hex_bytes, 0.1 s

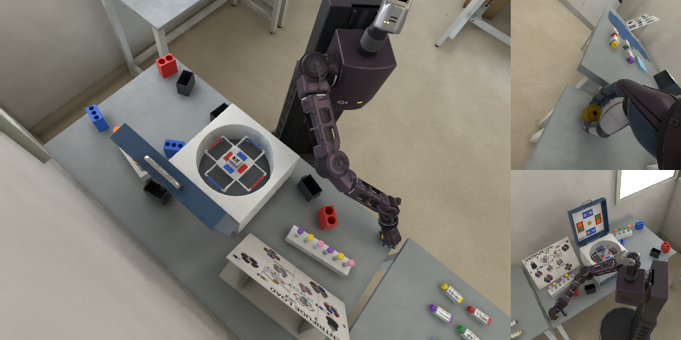R 617 1173 222, 0 100 0, 57 0 -82, 26, tips 12 19 104, 20 57 105, 5 57 104, -8 34 53, -18 33 48. Base. Camera 1932, 9 92 38, 100 -10 0

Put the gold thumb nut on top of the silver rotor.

8017FE7B0800800800DC47FA7F08068008008008008008008018007EE8068017ED800800800
